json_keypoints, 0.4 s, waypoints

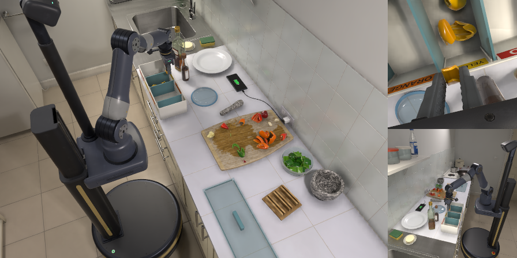R 435 377 142, 1 0 -100, 3 100 0, 20. Base. Camera 119 -925 1226, 21 60 -77, 93 -37 -4
{"arm": {"points": [433.9, 377.0, 262.1, 434.3, 357.2, 142.0, 435.4, 397.6, 142.2]}, "base": [0.0, 0.0, 0.000]}

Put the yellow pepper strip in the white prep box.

{"arm": {"points": [426.9, 405.6, 261.3, 428.0, 387.9, 141.2, 427.4, 424.9, 141.4]}}
